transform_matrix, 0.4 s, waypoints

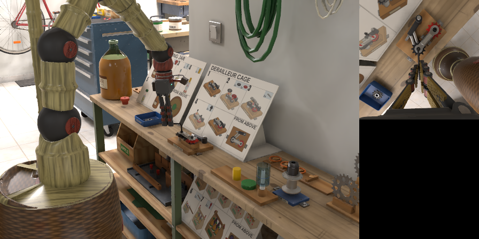R 416 333 91, 6 -3 -100, -45 -90 0, 3. Base. Camera 155 -1301 708, 17 92 -35, 98 -19 -1
matrix: 0.893 -0.445 0.058 0.416 -0.444 -0.895 -0.032 0.333 0.066 0.003 -0.998 0.091; gripper: 0.003
base: 0.000 0.000 0.000

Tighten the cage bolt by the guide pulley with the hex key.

matrix: 0.895 -0.445 0.005 0.418 -0.445 -0.895 -0.001 0.331 0.005 -0.001 -1.000 0.094; gripper: 0.000
